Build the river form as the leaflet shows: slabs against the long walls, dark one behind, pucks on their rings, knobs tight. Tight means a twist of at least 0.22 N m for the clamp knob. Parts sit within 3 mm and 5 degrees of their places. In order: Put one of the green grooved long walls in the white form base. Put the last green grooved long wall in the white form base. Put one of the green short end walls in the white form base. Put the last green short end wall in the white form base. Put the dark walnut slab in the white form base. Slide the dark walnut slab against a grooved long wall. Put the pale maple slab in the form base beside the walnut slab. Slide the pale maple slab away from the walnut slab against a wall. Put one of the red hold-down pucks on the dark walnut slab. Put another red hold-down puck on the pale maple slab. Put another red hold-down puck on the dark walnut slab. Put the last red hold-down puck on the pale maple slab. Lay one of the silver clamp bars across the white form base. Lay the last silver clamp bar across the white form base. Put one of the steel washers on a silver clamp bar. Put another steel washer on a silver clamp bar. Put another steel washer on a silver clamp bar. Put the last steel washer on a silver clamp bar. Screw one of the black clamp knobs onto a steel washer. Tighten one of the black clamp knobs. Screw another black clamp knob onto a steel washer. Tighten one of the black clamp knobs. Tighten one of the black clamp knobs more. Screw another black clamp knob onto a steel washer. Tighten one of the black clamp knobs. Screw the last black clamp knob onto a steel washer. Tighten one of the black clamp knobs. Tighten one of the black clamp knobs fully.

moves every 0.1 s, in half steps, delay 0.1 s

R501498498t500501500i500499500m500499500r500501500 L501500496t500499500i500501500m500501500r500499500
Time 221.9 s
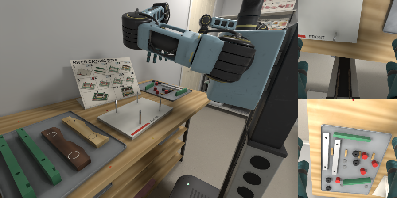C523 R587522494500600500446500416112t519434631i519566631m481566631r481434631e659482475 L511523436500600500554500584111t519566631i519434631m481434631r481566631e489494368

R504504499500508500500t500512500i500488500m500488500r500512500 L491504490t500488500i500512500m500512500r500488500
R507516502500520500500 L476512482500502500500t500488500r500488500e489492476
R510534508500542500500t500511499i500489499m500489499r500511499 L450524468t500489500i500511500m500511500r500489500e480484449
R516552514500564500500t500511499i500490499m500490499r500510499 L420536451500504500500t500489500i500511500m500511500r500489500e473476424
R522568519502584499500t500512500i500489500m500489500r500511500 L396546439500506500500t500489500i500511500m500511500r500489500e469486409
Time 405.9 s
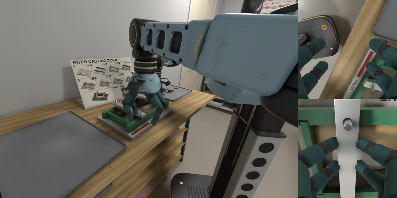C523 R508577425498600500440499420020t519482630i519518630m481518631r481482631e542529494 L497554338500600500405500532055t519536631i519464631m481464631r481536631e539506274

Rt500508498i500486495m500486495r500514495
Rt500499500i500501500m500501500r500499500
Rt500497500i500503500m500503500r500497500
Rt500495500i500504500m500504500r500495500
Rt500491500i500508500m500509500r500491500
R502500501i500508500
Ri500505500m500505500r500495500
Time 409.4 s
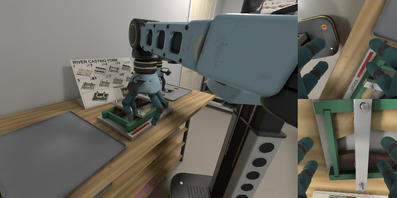C523 R511566435500600500434500425083t519450631i519550631m481551631r481449631e547524501 L497554338500600500405500532055t519536631i519464631m481464631r481536631e539506274

R534514648502536499500t500517483i500482483m500484485r500515485
R534516648502536499500t500514485i500485485m500485484r500515484
R536518648502536499500t500510489i500490488m500488487r500512487
R536520648502536499500t500503496i500497495m500492491r500509491
R536524646502536499500t500503497i500498497m500497496r500503496
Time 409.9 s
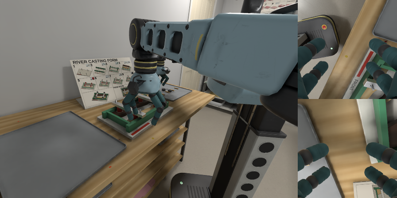C523 R518569467500600500416500445037t519474611i519527612m481528613r481472613e579516516 L497554338500600500405500532055t519536631i519464631m481464631r481536631e539506274

R534528646502536499500i500498498m500498498r500502498
R533530644502536499500t500504498i500494497m500496498r500504498
R534532646502536499500t500501500i500498499m500499499r500501499
R536532646502536499500
R536530646502536501500e552476492
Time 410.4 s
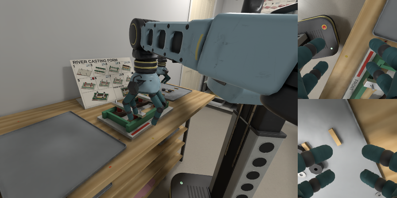C523 R524575496500600500406500467030t519477609i519523609m481524609r481476609e597507516 L497554338500600500405500532055t519536631i519464631m481464631r481536631e539506274

R535530644502536501500t500499500i500501500
R533530644502536501500
R535532642502534499500
R534532638502532499500
R527526615502528499500
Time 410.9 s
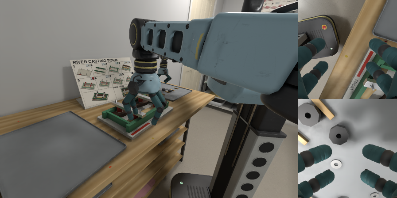C523 R530582524500600499400500491032t519476609i519524609m481524609r481476609e603504515 L497554338500600500405500532055t519536631i519464631m481464631r481536631e539506274

R522518587502522501500
R514510552
hold
hold
hold
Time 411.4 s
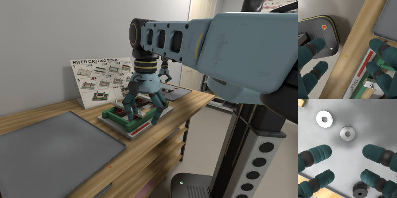C523 R534585539500600500400500503033t519476609i519524609m481524609r481476609e602505515 L497553338500600500405500532055t519536631i519464631m481464631r481536631e539506274

hold
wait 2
R501498496
R498498494
hold
hold
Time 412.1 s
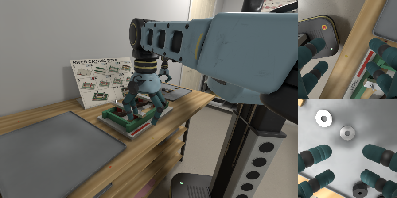C523 R533585538500600500400500503033t519476609i519524609m481524609r481476609e602505515 L497554338500600500405500532055t519536631i519464631m481464631r481536631e539506274

hold
hold
R504516499
R504536499
R503554497
R501562498
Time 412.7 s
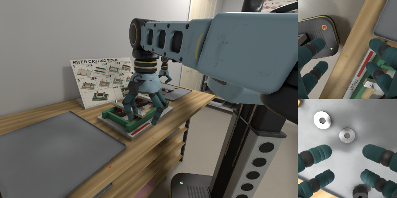C523 R533589538500600500400500503033t519476609i519524609m481524609r481476609e601506516 L497554338500600500405500532055t519536631i519464631m481464631r481536631e539506274

R502552499
R502540499
hold
R503510497
hold
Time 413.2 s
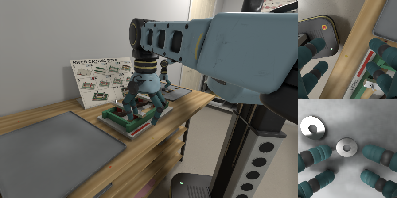C523 R533597538500600500400500503032t519476609i519524609m481524609r481476609e598508516 L497553338500600500405500532055t519536631i519464631m481464631r481536631e539506274

hold
hold
Rt500505500i500495500m500495500r500505500
hold
Rt500505500m500495500
Rt500504500i500495500m500495500r500505500
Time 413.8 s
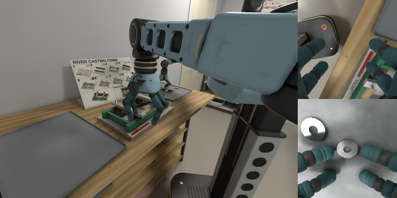C523 R534597538500600500400500503024t519480609i519520609m481520609r481480609e598508516 L497554338500600500405500532055t519536631i519464631m481464631r481536631e539506274

R502500499t500504501m500495501
Rt500504501i500496501m500496501r500504501
Rt500504501i500496501m500495501r500504501
Rt500499500i500501500m500495500r500505500
Ri500501500m500495500r500505500
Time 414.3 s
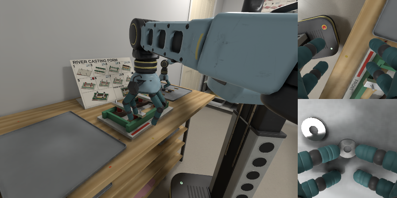C523 R534597538500600500400500503014t519486609i519516609m481514609r481485609e598507516 L497554338500600500405500532055t519536631i519464631m481464631r481536631e539506274

Rm500495500r500505500
Rm500495500r500505500
Rm500495500r500505500
Rm500496500r500505500
Rt500501500i500498499m500499499r500501499
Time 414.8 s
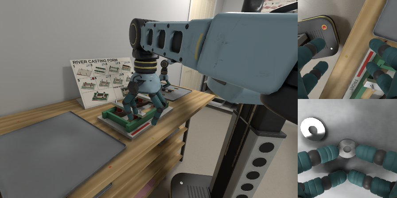C523 R533597538500600500400500503017t519484609i519516609m481506609r481493609e598508516 L497554338500600500405500532055t519536631i519464631m481464631r481536631e539506274

Rt500503499i500496498m500497497r500502497
hold
Ri500496499r500503498
Rt500502499i500496499m500497498
Ri500495498m500496498r500504498
Rt500503498m500495497r500505497
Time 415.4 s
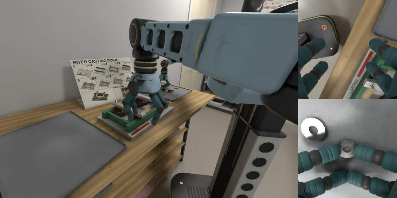C523 R533597538500600500400500503013t519485608i519514608m481505608r481494608e598507516 L497554338500600500405500532055t519536631i519464631m481464631r481536631e539506274

Rt500504498i500494497
hold
Ri500493496m500494496r500506496
hold
R502498499
R502492499
R502486499
R502478499
R501470498
R501458498t500505497i500493496
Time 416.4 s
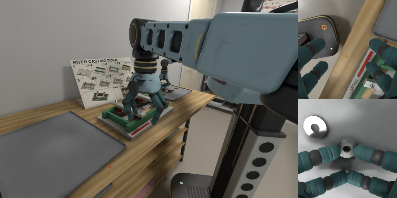C523 R534595538500600500400500503013t519485608i519514608m481505608r481494608e599507516 L497553338500600500405500532055t519536631i519464631m481464631r481536631e539506274

R501448498
R501446498
R502454499
hold
hold
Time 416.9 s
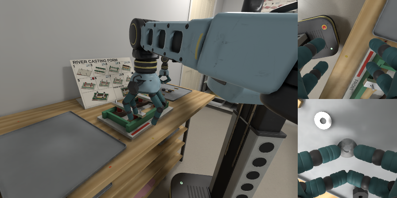C523 R534586538500600501400500503013t519485608i519514608m481505608r481494608e602504515 L497553338500600500405500532055t519536631i519464631m481464631r481536631e539506274

hold
hold
R493494483500502500500
R482490465500504500500
R464484435500506500500
R449478410500506500500
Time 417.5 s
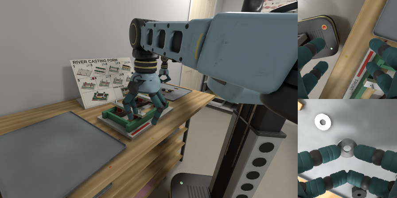C523 R532585536500600500400500504013t519485608i519514608m481505608r481494608e601505515 L497553338500600500405500532055t519536631i519464631m481464631r481536631e539506274

R435474391500508500500
R431472382498508501500
R429472376498508501500
R429472376498508501500i500492495m500493495r500507495
R429470376500508500500
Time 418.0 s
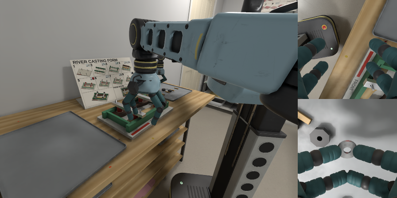C523 R519580514500600500400500509012t519486608i519514608m481505608r481494608e593510517 L497554338500600500405500532055t519536631i519464631m481464631r481536631e539506274

R429470376500508500500
R429472376500508500500e404540491
R428472374498510501500
R429472376498508501500
R429470376498508501500
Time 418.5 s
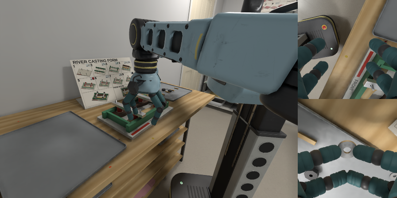C523 R504575490501600500401501515012t519486608i519514608m481505608r481494608e574518515 L497554338500600500405500532055t519536631i519464631m481464631r481536631e539506274

R429472376501508502500
R429476376501510502500
R428482374501510502500
R428488374498508501500e389516429
R428494374498508501500e393512419
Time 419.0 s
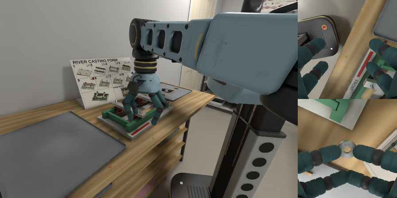C523 R490570466501600500402501522012t519486608i519514608m481505608r481494608e552523504 L497554338500600500405500532055t519536631i519464631m481464631r481536631e539506274

R428498374499508502500e400504413
R429500376501508502500
R429500376501508502500
R428502374501508502500
R428502374499510502500
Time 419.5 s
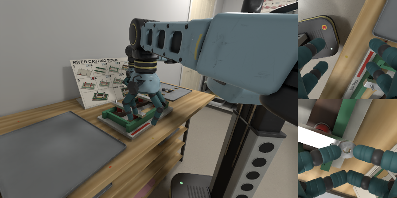C523 R475570441502600500404501527012t519486608i519514608m481505608r481494608e533524485 L497554338500600500405500532055t519536631i519464631m481464631r481536631e539506274

R429502376499510502500
R433502384499508504500
R445500403499506504500
R460502428499504504500
R476500459
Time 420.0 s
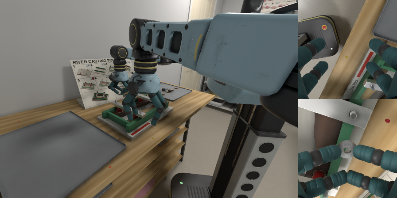C523 R462570420502600500405502532012t519486608i519514608m481505608r481494608e524522465 L497554338500600500405500532055t519536631i519464631m481464631r481536631e539506274

R489500482
hold
hold
hold
hold
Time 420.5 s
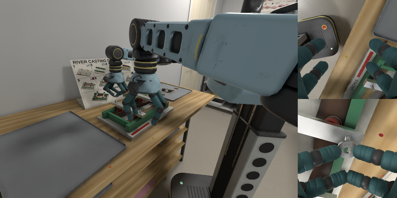C523 R459570414500600500406500533012t519486608i519514608m481505608r481494608e522521458 L497554338500600500405500532055t519536631i519464631m481464631r481536631e539506274

hold
hold
R504500505
R504500507
hold
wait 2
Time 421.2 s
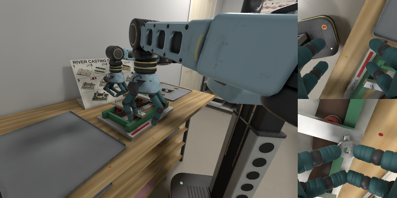C523 R459570415500600500406500533012t519486608i519514608m481505608r481494608e522521459 L497554338500600500405500532055t519536631i519464631m481464631r481536631e539506274

R502504499506500498500
R501510496510500497500
R501518496
R501522498506500498500
R504520499
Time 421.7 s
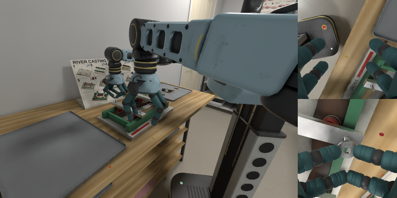C523 R459573414501600504406500533012t519486608i519514608m481505608r481494608e522522455 L497554338500600500405500532055t519536631i519464631m481464631r481536631e539506274

R503518503
hold
hold
R502500501
hold
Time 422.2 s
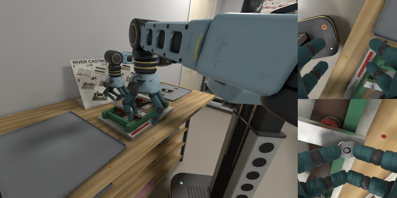C523 R459575414501600504406500533012t519486608i519514608m481505608r481494608e522523455 L497554338500600500405500532055t519536631i519464631m481464631r481536631e539506274

hold
R504504501
R504510501502500501500
R504514501
R502516501
hold
Rt500503499i500494496m500495497r500505497
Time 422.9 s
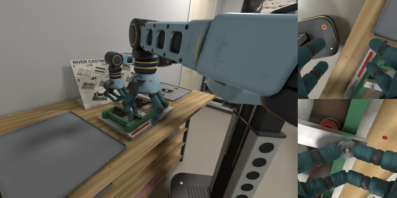C523 R459577414501600505406499533012t519486608i519514608m481505608r481494608e522524454 L497554338500600500405500532055t519536631i519464631m481464631r481536631e539506274

R504502501t500501500i500498499m500498499r500502499
Rt500499500i500501500m500501500r500499500
Rt500497499i500504500m500503499r500497499
Rt500495499i500506500m500505499r500495499
Rt500491501i500510501m500517500r500485500
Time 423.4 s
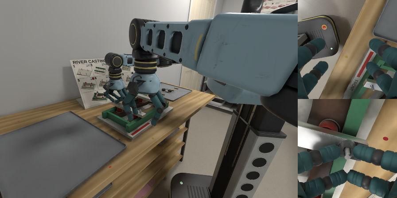C523 R459578414501600505406499533015t519484608i519516608m481507608r481492608e522524454 L497554338500600500405500532055t519536631i519464631m481464631r481536631e539506274

Rt500493501i500507501r500485501
Rm500512501
Ri500502500
hold
R502496501
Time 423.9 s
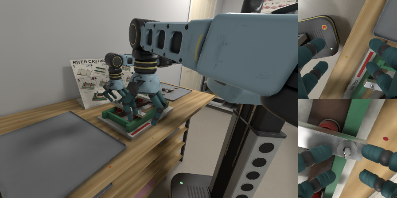C523 R459578414501600505406499533031t519476609i519524609m481524609r481476609e522524454 L497554338500600500405500532055t519536631i519464631m481464631r481536631e539506274

R502490501
R502482501
R502478501
R503474503
R506468507
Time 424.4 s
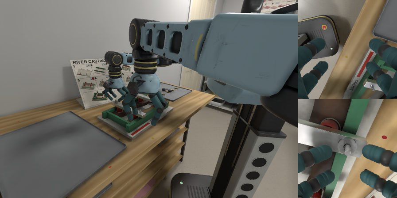C523 R459576414501600505406499533032t519476609i519524609m481524609r481476609e522523454 L497554338500600500405500532055t519536631i519464631m481464631r481536631e539506274

R510462514e498480517
R526466536
R546474562500498500500
R566484592
R580492611499496498500
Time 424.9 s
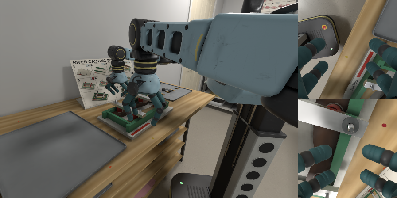C523 R464569421500600505405498532032t519476609i519524609m481524609r481476609e524522467 L497554338500600500405500532055t519536631i519464631m481464631r481536631e539506274

R588498623498496499500
R591500627497494497500e576508633
R592500626
R592500626499494496500
R592500626
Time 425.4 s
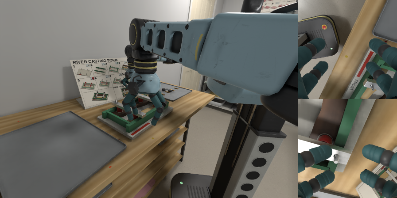C523 R481569445500600504404498529032t519476609i519524609m481524609r481476609e539524493 L497554338500600500405500532055t519536631i519464631m481464631r481536631e539506274

R592500626499494498500
R592504626499494498500
R592508624
R592514624499496496500
R589520623499496496500
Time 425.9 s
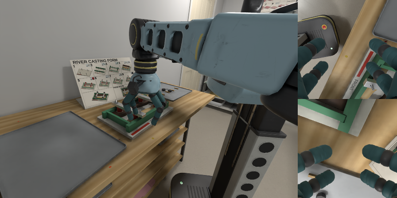C523 R497570467499600503403499526032t519476609i519524609m481524609r481476609e557522508 L497554338500600500405500532055t519536631i519464631m481464631r481536631e539506274

R589526623499494498500
R589528623499494498500
R589528623
R589528621498496499500
R589526621498496501500
